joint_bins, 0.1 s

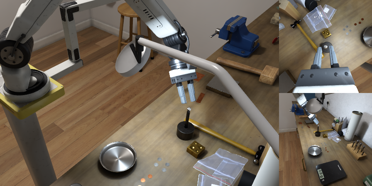R joints -51 37 103 -57 49 -57, 502 292 145, 55 -32 -77, -50 -87 0, 20. Camera 790 -283 669, -50 60 -63, 76 64 1

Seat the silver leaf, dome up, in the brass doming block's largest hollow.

129 130 128 126 127 129 75
